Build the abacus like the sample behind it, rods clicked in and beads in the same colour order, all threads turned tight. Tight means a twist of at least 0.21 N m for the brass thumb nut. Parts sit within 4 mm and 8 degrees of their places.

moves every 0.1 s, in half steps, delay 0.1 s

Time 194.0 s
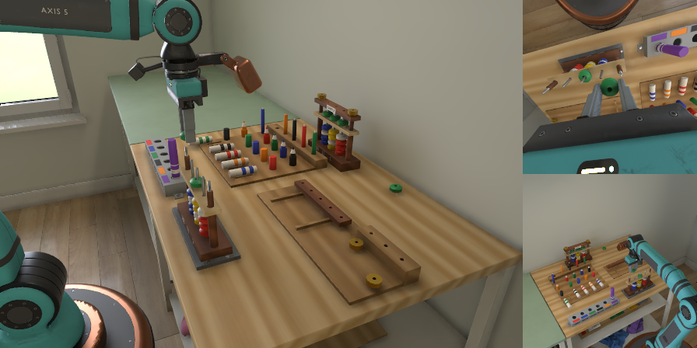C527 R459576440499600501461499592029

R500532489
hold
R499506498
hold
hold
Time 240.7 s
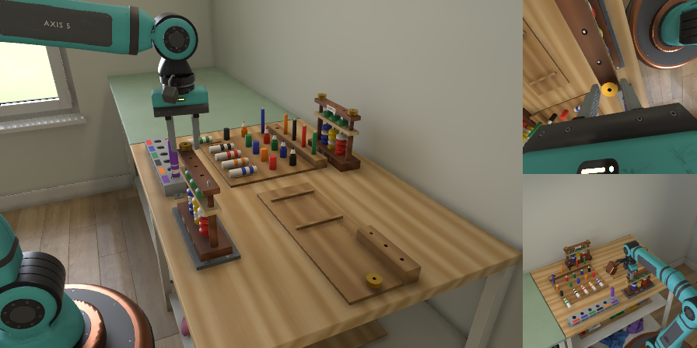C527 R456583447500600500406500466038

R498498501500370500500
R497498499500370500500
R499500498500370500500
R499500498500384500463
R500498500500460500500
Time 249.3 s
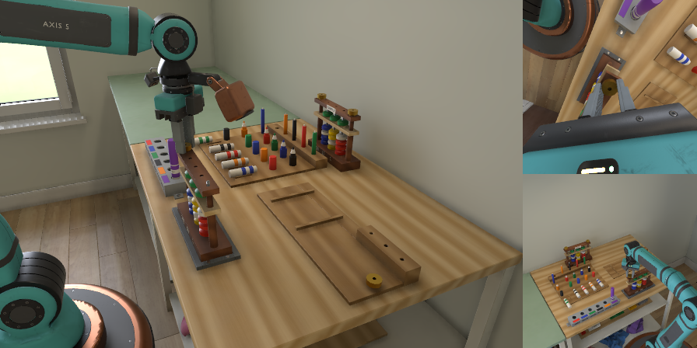C527 R456583447501600501550499587025

R497500499499632503500
R496500499500630500500
R497500499500630500500
R498500501500630500500
R498500501501632502500
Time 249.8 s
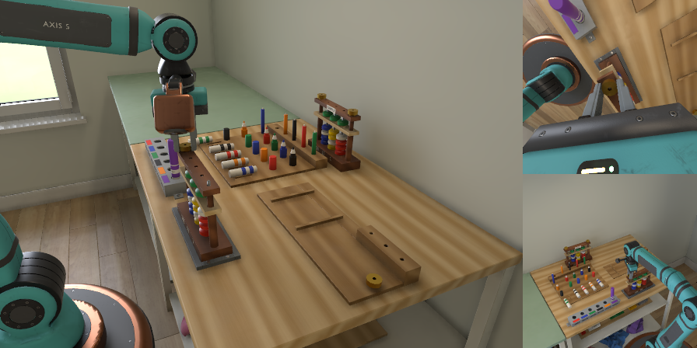C527 R456584447501600500600499503025

R498500501500630500500
R497500499500624500500
R497500499500584500500
R499500498500542500500
hold
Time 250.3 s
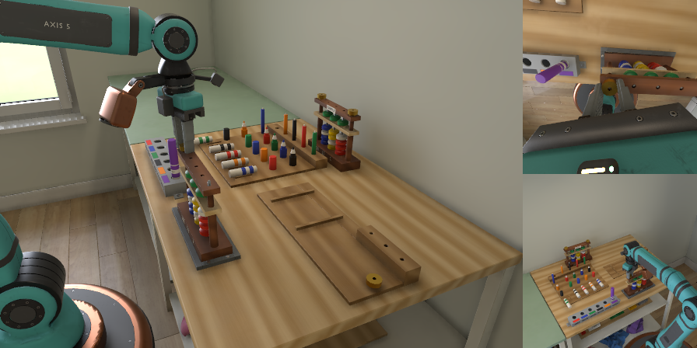C527 R456584447500600500560500420025

hold
hold
R499500498500456500512
R499500498500414500500
R497500499500384500500
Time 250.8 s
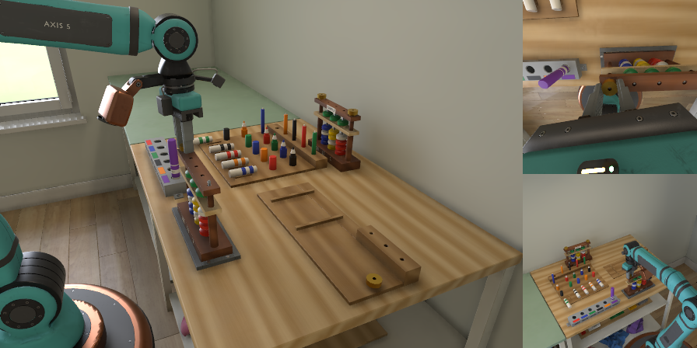C527 R456584447500600500561500420031

R497498499500378500500
R497496499500378500500
R500496500500378500500
R498498501499378498500
R498498501499378498500
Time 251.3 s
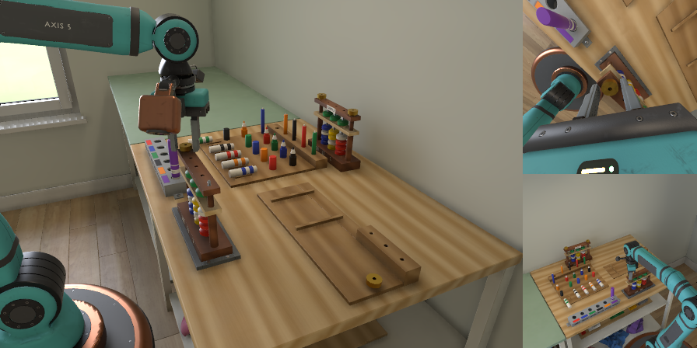C527 R456584447500600500600500502037

R497498499499380498500
R499498498500380500500
R499498498500380500500
R497498499502378499500
R497498499502378499500
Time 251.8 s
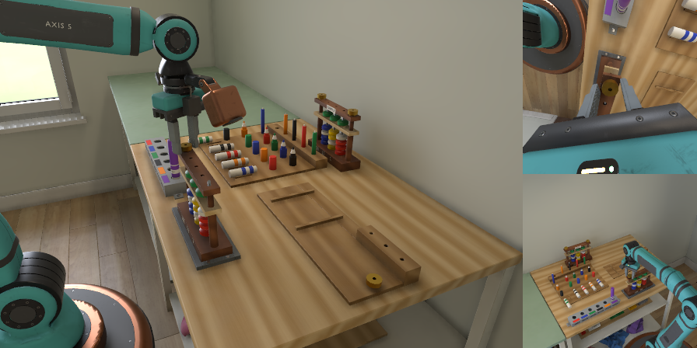C527 R456584447500600500556501583037

R497498499502378499500
R499498498500380500500
R499498498500380500500
R497498499500378500500
R497498499502378499500
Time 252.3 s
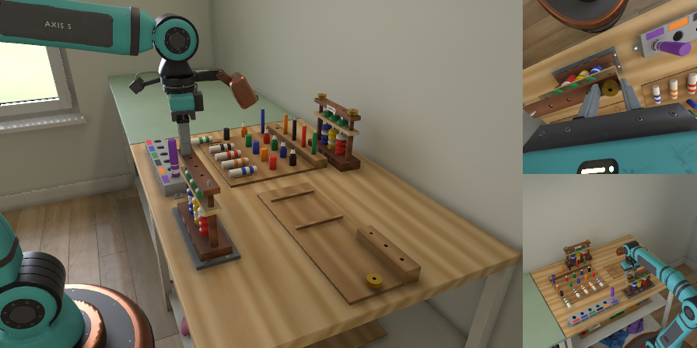C527 R456584447500600500465500594037

R497498499502378499500
R499498498500380500500
R500498500500380500500
R500498500501380502500
R498498501501378502500
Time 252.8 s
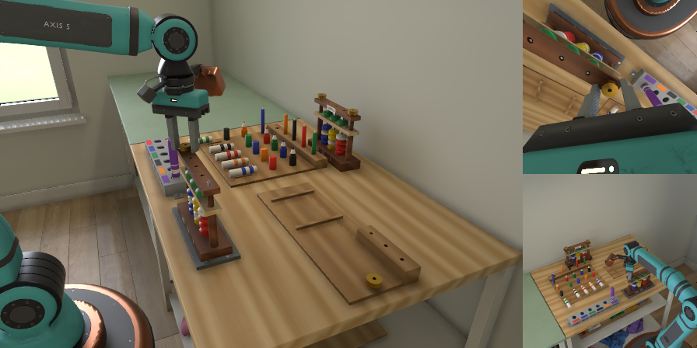C527 R456584447500600500403500525037

R497498499501392502463
R497498499500464500500
R499498498500544500500
R499500498500602500500
R499500498500620500500
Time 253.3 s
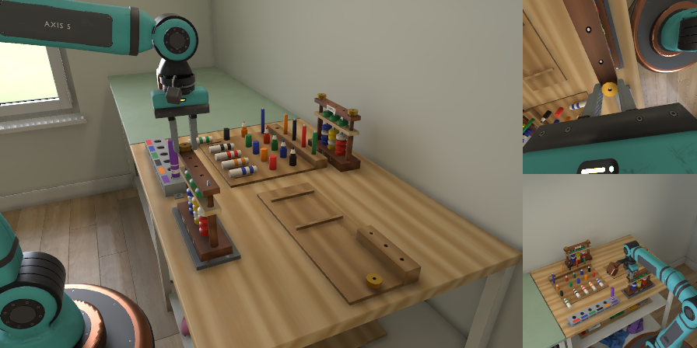C527 R456584447500600500403500475027

R497500499500622500500
R497500499499622498500
R497500499499622498500
R497500499499622498500
R497500499500620500500
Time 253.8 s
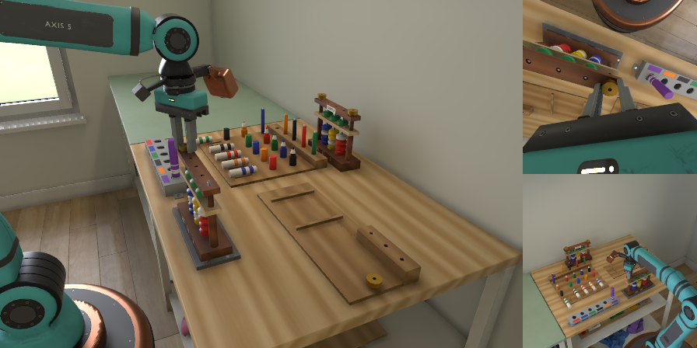C527 R456584447500600500423499564027

R497500499500620500500
R497500499498620501500
R497500499498616501500
R499500498498592501500
R497500499498566501500
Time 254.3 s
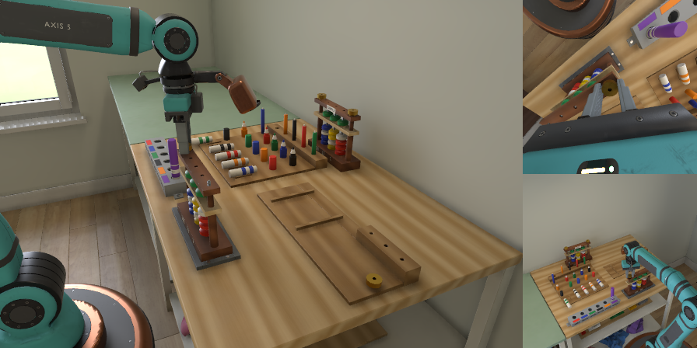C527 R456584447500600501507499600027

R497500499498548501500
R497500499500542500500
R497500499500540500500
R497500499500540500500
R499500498500540500500
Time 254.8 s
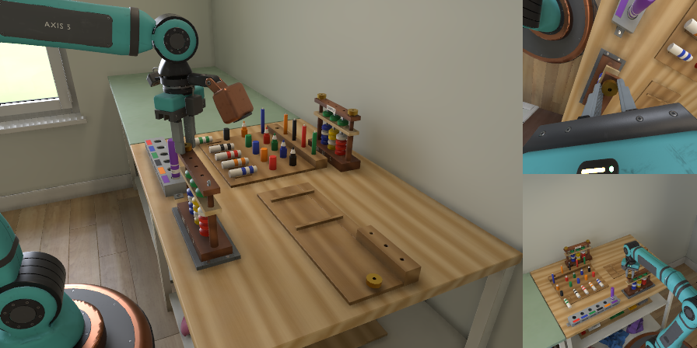C527 R456584447500600501549500587027

R499500498498540501500
R499500498498540501500
R497498497500538500500
R497498497500532500500
R497498499500522500500
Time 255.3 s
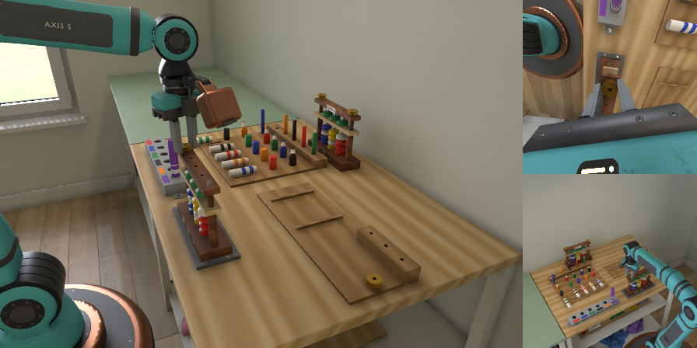C527 R456584447500600500573500568027

R499500498500516500500
R499500498500514500500
R497498499500516500500
R497498499500516500500
R497498499500514500500
